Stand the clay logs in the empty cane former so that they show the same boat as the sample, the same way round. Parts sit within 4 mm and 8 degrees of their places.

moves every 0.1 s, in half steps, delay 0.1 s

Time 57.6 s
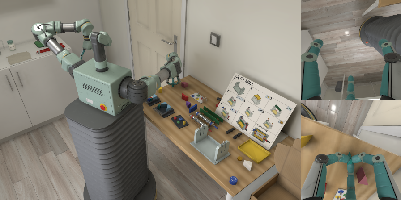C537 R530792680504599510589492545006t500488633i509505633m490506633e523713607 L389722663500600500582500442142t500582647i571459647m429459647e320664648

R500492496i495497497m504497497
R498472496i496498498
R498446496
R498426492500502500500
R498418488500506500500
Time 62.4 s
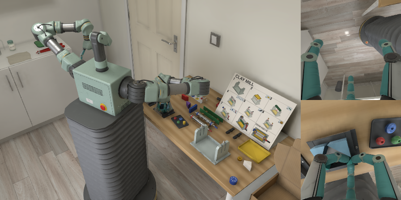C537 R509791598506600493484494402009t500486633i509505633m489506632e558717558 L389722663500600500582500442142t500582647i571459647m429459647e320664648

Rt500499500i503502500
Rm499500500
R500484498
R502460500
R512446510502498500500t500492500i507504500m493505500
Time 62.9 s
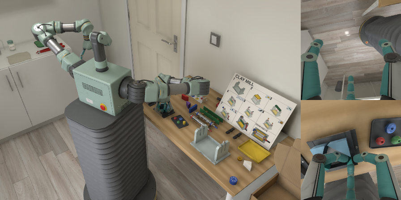C537 R509790598506600492484494402015t500484633i513508633m487507632e558717558 L389722663500600500582500442142t500582647i571459647m429459647e320664648

R523450523502494500500t500485501i514508500m486508500
R543466541504490500500i512507500
R566482566506484500500t500492501
R587492589508478500500t500497500
R603496605508474500500t500499499
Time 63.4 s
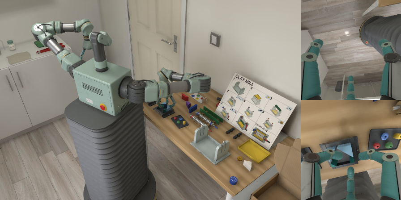C537 R515783604507600494488495401044t500470634i526515633m474515632e559711557 L389722663500600500582500442142t500582647i571459647m429459647e320664648

R610498614510472500500
R612496616510472498500
R608498612510474498500
R599502601510476498500
R585508585508478498500
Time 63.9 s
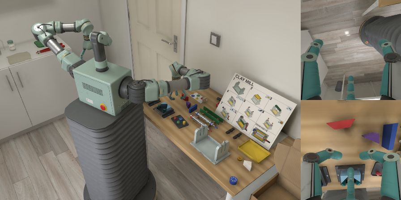C537 R535783625507600501505500400046t500469633i527515633m473515632e558708561 L389722663500600500582500442142t500582647i571459647m429459647e320664648

R568514568508482496500
R547514546
R527510527504494498500
hold
hold
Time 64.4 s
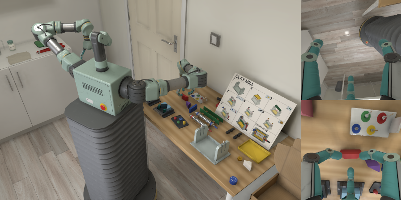C537 R548785638507600505516504401046t500469633i527515633m473515632e556709567 L389722663500600500582500442142t500582647i571459647m429459647e320664648

hold
hold
R500512498t500503500i497498500m503498500
R498524498t500504500i496497500m504498500
R498530496i496497500m504498500
R498526496t500506500i495498500m504498500
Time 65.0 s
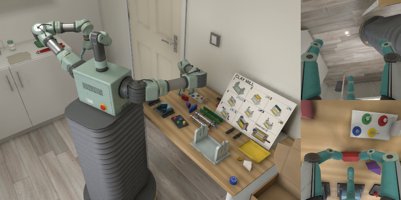C537 R548787639507600506516505401041t500471633i524514633m475514632e555711568 L389722663500600500582500442142t500582647i571459647m429459647e320664648

R500516496t500502500i499500500m502499500
Rt500502499i497499498m503499499
Rt500502500i499499500m502499500
R500500498t500500499i498499499m502499499
Rt500502498i495497498m504498498
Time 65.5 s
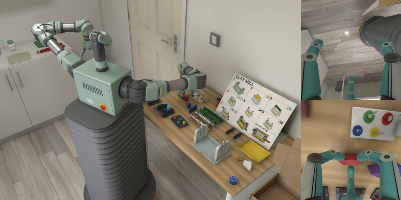C537 R548791639507600506516505401031t500476632i520512632m479512632e555713568 L389722663500600500582500442142t500582647i571459647m429459647e320664648

Rt500501500i499499500m501500500
Rt500502500i498498499m503498499
Rt500506502i498498502m502498502
Rt500504501
Rt500504500i497499501m503498501
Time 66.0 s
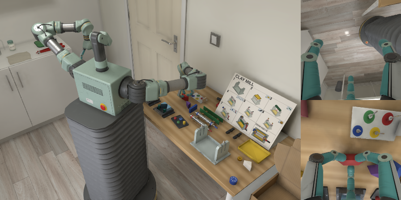C537 R548791639507600506516505401023t500480633i517509632m483510632e555713568 L389722663500600500582500442142t500582647i571459647m429459647e320664648

Rt500504500i496498500m499501500
Rt500504500
Rt500500499i497499498m503498498
R500494496t500499499m505497498
R500472496t500501499i497499498m506496498
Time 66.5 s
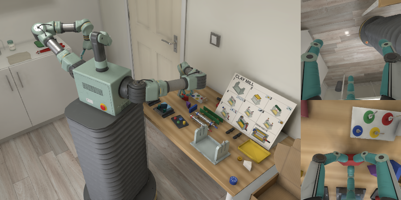C537 R548791639507600506516505401019t500483632i514507632m482510632e555713568 L389722663500600500582500442142t500582647i571459647m429459647e320664648

R500448498
R498426496t500502499
R492420494
R481432483
R465450471500502500500
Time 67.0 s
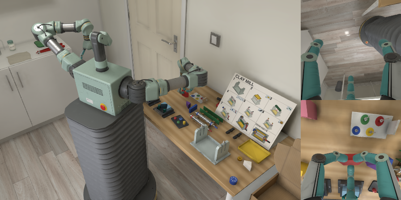C537 R548781639507600506516505401018t500483632i514506632m483509633e556708567 L389722663500600500582500442142t500582647i571459647m429459647e320664648

R442472450500504500500
R420486431500506500500m506497497
R399494417500508500500
R389496408500508500500i496500498
R381496404500508500500
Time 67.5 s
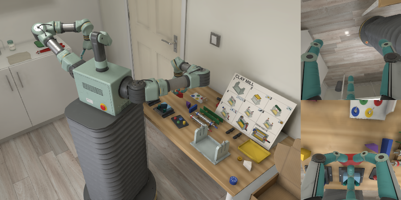C537 R535776628508599506513505401018t500483632i514506632m483510633e558704562 L389722663500600500582500442142t500582647i571459647m429459647e320664648

R381498402500508502500
R389502408500508502500t500502498m506496497
R403506419498508502500
R420512433
R440514448500504500500
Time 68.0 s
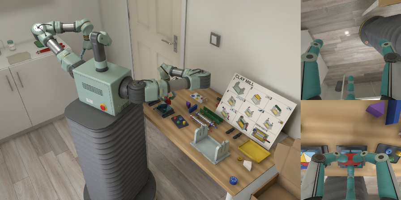C537 R514777612508599506508505400018t500483632i514506632m483509633e559706560 L389722663500600500582500442142t500582647i571459647m429459647e320664648

R461512467500504500500
hold
hold
hold
hold
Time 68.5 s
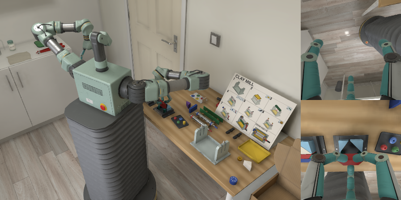C537 R507779606508600505506505400018t500483632i514506632m483509633e558709562 L389722663500600500582500442142t500582647i571459647m429459647e320664648

R500506496498502500500
R500518496498504500500
R500536496
R500548498
R498548496500498500500
R498540496
